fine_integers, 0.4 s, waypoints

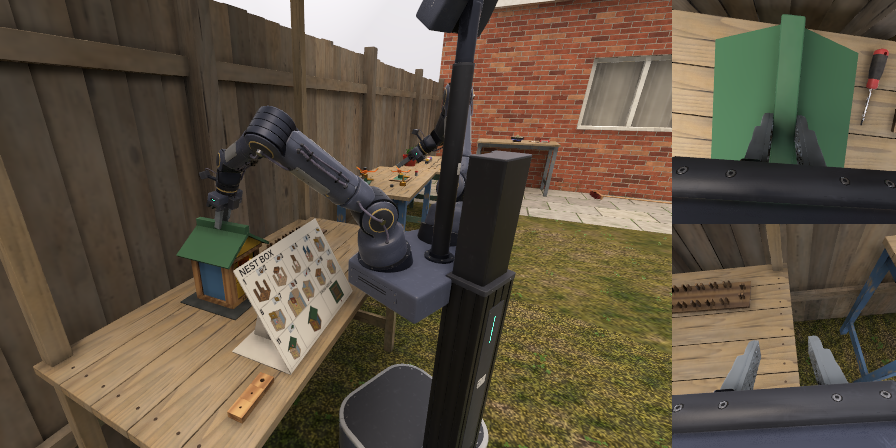R 516 -431 369, 70 33 -64, 43 -90 0, 50. L 496 478 270, 28 15 -95, 47 -88 0, 22. Base. Camera -519 787 641, 74 -58 -35, -62 -79 0
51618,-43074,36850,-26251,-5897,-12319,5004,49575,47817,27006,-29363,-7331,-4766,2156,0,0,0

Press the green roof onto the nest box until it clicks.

51613,-43087,36813,-26242,-5889,-12322,5004,49569,47810,27212,-29418,-7344,-4572,5057,-8,6,-2
